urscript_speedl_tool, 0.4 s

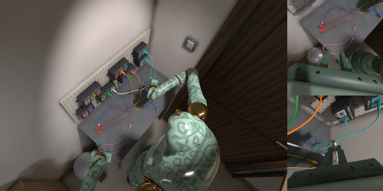R 190 1099 706, 8 46 89, 13 -89 45, 16. L -120 1111 177, 6 87 50, 99 -1 -11, 30. Base. Camera 2103, 10 89 45, 99 -11 0

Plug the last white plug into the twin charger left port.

speedl(in_tool([-0.062, 0.052, 0.123, -1.12, -0.11, -0.17]), a=5) # right
rq_move(255) # right
speedl(in_tool([0.000, 0.000, 0.000, 0.00, 0.00, 0.00]), a=5) # left
rq_move(185) # left
set_base([0.000, 0.000, 0.000])
